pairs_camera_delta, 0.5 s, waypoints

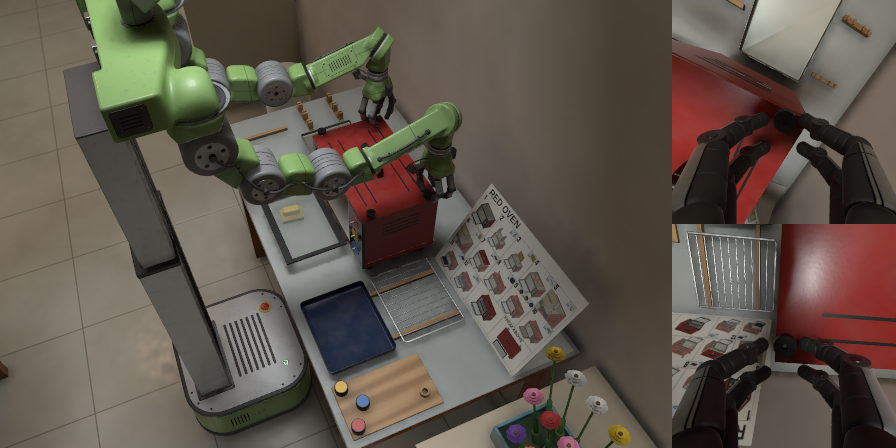R 266 -89 1598, 4 64 77, -47 -67 58, 33, tips 18 -24 147, 18 24 146, -18 24 147, -18 -24 147. L 127 -329 1802, 5 64 77, 67 -59 45, 32, tips 19 24 147, 18 -25 147, -18 -24 147, -18 23 147. Base. Camera 1442, -5 -64 -77

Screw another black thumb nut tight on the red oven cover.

R: position x=-16 y=-7 z=+6 rotation rx=-2.8 ry=-40.4 rz=-48.7 grip=+1 thumb thumb_x=+0 thumb_y=-1 thumb_z=+0 index index_x=+0 index_y=+0 index_z=+0 middle middle_x=+0 middle_y=-1 middle_z=-1 ring ring_x=+0 ring_y=+0 ring_z=-1 | L: position x=+3 y=-14 z=+11 rotation rx=-2.9 ry=-40.6 rz=-48.8 grip=+1 thumb thumb_x=+0 thumb_y=+0 thumb_z=+0 index index_x=+0 index_y=+0 index_z=+0 middle middle_x=+0 middle_y=+0 middle_z=+0 ring ring_x=+0 ring_y=+0 ring_z=+0 | base forward=+0 left=+0 turn_left=+0.0
